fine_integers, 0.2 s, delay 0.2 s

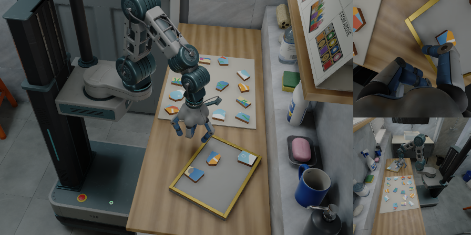R 459 -186 71, 0 -1 -100, -18 -98 1, 0, tips 0 22 127, 45 0 158, 0 -18 95, -45 0 158. Base. Camera 536 -1071 1047, -11 70 -71, 99 17 2
45870,-18598,7074,31198,-2803,35,0,0,2249,12696,4491,0,15752,0,-1793,9450,-4479,0,15753,0,0,0

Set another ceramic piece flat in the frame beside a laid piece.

45137,-6625,6699,31376,1864,-51,0,0,2828,12063,4502,0,15746,0,-2262,9489,-4491,0,15747,4,0,3
